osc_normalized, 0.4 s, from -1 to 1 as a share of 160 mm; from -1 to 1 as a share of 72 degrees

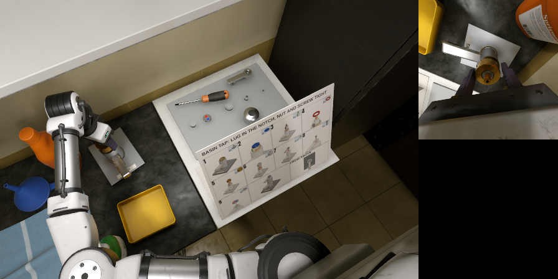R 761 252 122, -1 -2 -100, 72 69 -2, 57. Base. Camera 339 104 871, 34 -17 -92, -48 -88 -1

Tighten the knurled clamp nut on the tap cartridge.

[-0.001, -0.003, 0.003, -0.003, 0.000, 0.085, 0.31, 0.000, 0.000, 0.000]
